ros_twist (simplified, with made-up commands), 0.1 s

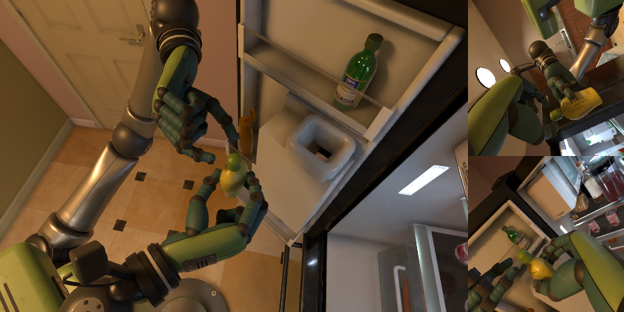R 398 -74 1559, 84 51 -17, 52 -86 0, 29, tips 15 24 124, 23 69 125, 6 67 125, -10 43 56, -22 42 51. L 406 -39 1609, 4 -97 -23, 100 4 0, 18, tips 15 -24 124, 15 -70 125, 6 -44 74, -10 -40 66, -22 -39 60. Camera 285 -195 1901, 36 37 -86, 69 -72 -2

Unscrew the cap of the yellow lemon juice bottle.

right_twist: {linear: {x: 0.001, y: 0.031, z: 0.000}, angular: {x: 0.01, y: 0.00, z: 0.13}}
right_gripper: {position: 0.014}
right_thumb: {thumb_x: 0.000, thumb_y: 0.000, thumb_z: 0.000}
right_index: {index_x: 0.000, index_y: 0.000, index_z: 0.000}
right_middle: {middle_x: 0.000, middle_y: 0.000, middle_z: 0.000}
right_ring: {ring_x: 0.000, ring_y: 0.000, ring_z: 0.000}
right_little: {little_x: 0.000, little_y: 0.000, little_z: 0.000}
left_twist: {linear: {x: -0.001, y: 0.028, z: 0.000}, angular: {x: -0.01, y: 0.00, z: -0.18}}
left_gripper: {position: 0.017}
left_thumb: {thumb_x: 0.000, thumb_y: 0.000, thumb_z: 0.000}
left_index: {index_x: 0.000, index_y: 0.000, index_z: 0.000}
left_middle: {middle_x: 0.000, middle_y: 0.000, middle_z: 0.000}
left_ring: {ring_x: 0.000, ring_y: 0.000, ring_z: 0.000}
left_little: {little_x: 0.000, little_y: 0.000, little_z: 0.000}
